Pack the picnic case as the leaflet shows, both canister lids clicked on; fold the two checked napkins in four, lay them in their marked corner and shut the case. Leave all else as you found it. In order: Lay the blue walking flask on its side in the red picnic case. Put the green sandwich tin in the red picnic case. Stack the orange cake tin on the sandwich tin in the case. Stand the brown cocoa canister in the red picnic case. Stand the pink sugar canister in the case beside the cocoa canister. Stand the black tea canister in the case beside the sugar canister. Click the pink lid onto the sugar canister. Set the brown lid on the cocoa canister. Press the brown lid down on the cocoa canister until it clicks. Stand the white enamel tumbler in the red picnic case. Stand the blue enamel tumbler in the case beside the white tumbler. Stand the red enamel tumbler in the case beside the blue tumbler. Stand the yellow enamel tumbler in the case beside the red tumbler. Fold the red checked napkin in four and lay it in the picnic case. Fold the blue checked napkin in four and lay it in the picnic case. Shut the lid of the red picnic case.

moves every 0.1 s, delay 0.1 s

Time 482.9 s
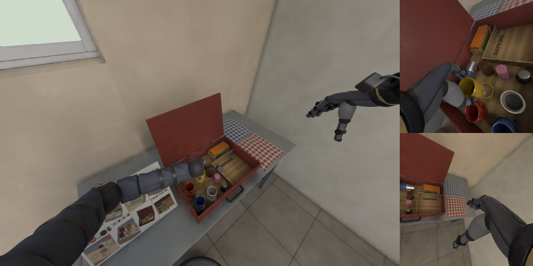C542 R598568334500600500494500600096t515488623i521606624m504606625r487607622l472604602e633574262 L501670354499600500495500400047t516486625i524423625m506424625r490457556l478458551e428609293 E497542

L501530502501499499500e511508495
L500523500
L500513500
hold
hold
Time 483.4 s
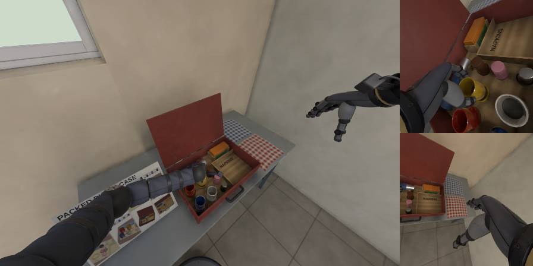C542 R598568335500600500494500600096t515488623i521606624m504606625r487607622l472604602e634574262 L503683356500600500496500400047t516486625i524424625m506424625r490457556l478458551e434612292 E497542

hold
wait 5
L500501499
L500503498499500501500
L500504498499500502500
L500505499
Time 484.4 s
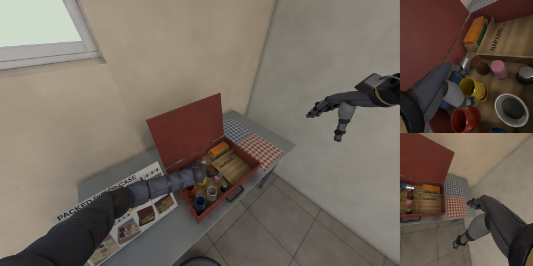C542 R598568335500600500494500600096t515488623i521606624m504606625r487607622l472604602e634574262 L503684356499600500496500400047t516486625i524424625m506424625r490457556l478458551e435612292 E497542

L501505499
L501505499
L500505500
L499505500
L500505500
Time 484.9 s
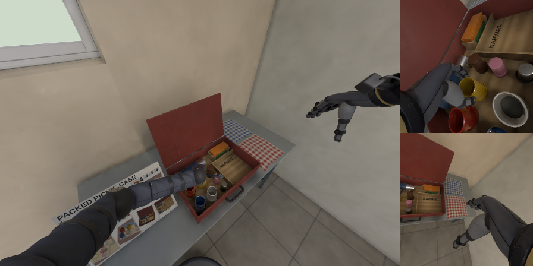C542 R598568335500600500494500600096t515488623i521606624m504606625r487607622l472604602e633574262 L503687356498600500496500400048t516486625i524423625m506424625r490457556l478458551e436613291 E497542

L500505500
L500505500
L499505500
L500504500
hold
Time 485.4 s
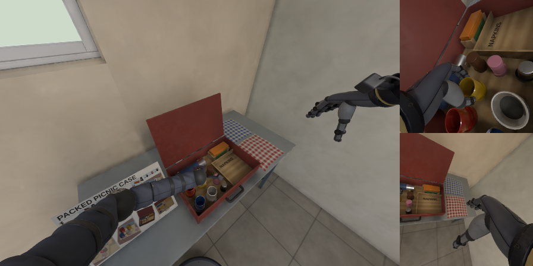C542 R598568335500600500494500600096t515488623i521606624m504606625r487607622l472604602e633574262 L502690356498600500496500400048t516486625i524423625m506424625r490457556l478458551e437614291 E497542

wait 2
Lt500483497i499508499m500508498
Lt500493499i499503499m500504499
Lt500501500i500499500m500499500
Lt500502500i500498500m500498500
Lt500503500i500497500m500497500
L500501500t500503500i500496500m500496500
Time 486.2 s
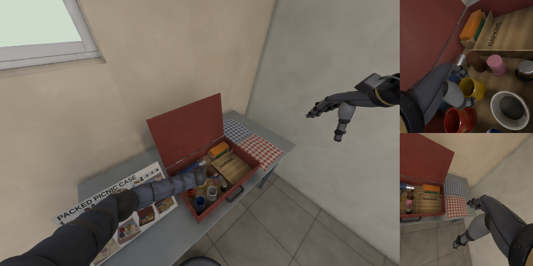C542 R598568335500600500494500600096t515488623i521606624m504606625r487607622l472604602e633574262 L503690356498600500496500400053t515489624i524421625m506421625r490457556l478458551e438614290 E497542

Lt500508500i500490500m500490500r500502504l500501501
Lt500505500i500492500r500501504l501502505
Lr500502507l500501504
Ll500501503
Lr500499503l500500502
